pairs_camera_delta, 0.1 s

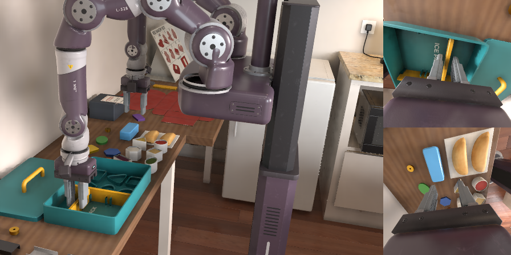R -206 -65 1623, -6 93 37, 98 13 -17, 51. L -300 193 1169, -6 93 37, -97 -13 18, 24. Base. Camera 669, 6 -93 -37

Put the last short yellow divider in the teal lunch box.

R: position x=+0 y=-2 z=+4 rotation rx=-0.1 ry=+1.0 rz=+0.3 | L: position x=+0 y=-3 z=-1
